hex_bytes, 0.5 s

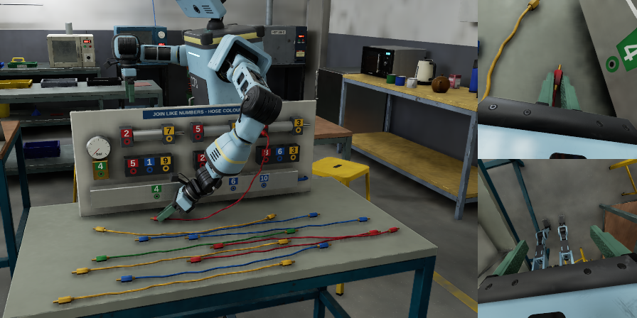R -447 344 1919, 0 100 0, -34 0 94, 110. L -249 656 1420, -76 65 -1, -2 0 100, 14. Base. Camera 671, 0 30 95, 100 -1 0

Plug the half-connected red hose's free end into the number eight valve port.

80080080080080080000087B7CD47D6D37FF90CFFF800800800
